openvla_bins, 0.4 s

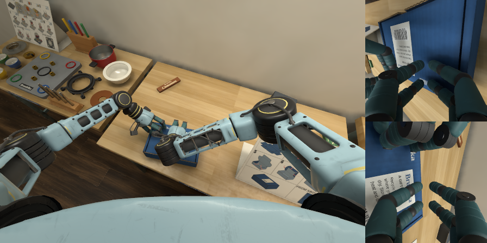R -10 33 688, 16 -27 95, 15 -94 -29, 9, tips 18 -13 131, 19 13 131, -19 12 131, -19 -13 131. L -101 42 715, 62 55 57, -73 12 68, 5, tips 19 11 131, 19 -11 131, -19 -11 131, -19 10 131. Base. Head 0 60. Camera 738, 0 -49 -87

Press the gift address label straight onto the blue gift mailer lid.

153 144 82 103 116 113 158 128 107 128 128 149 128 128 150 128 128 107 128 96 104 92 127 126 127 211 128 160 121 128 106 128 128 106 128 128 162 116 128 128 128 128 128
